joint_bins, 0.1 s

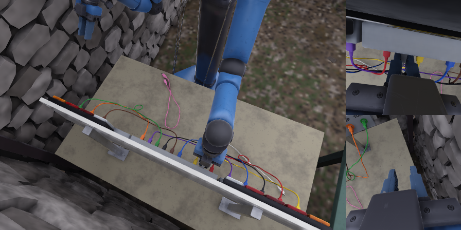R joints 20 0 145 14 -104 -12, 465 -301 386, 67 0 -74, 0 -100 0, 26. L joints 18 28 91 2 -106 -8, 601 383 273, 22 4 -97, 18 -98 0, 12. Torso joints 772. Base. Camera 743 393 1042, -27 -26 -93, -59 81 -5

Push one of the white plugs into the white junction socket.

128 128 128 128 128 128 72 128 129 126 128 129 128 1 128 128 128 128
